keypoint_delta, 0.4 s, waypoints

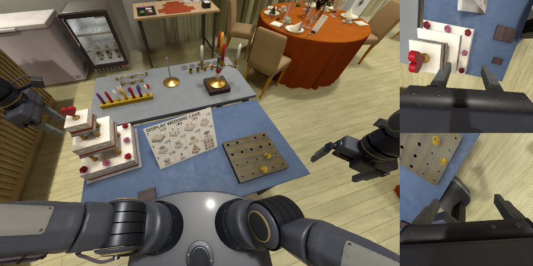R 433 449 168, 0 100 0, 83 0 -55, 110. L -495 407 309, 15 99 8, 41 1 -91, 60. Base. Head -1 56. Camera 828, 0 83 56, 100 0 0

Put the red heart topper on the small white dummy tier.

R501500500499500500499501500 L508517434503502447449503532 B500500500
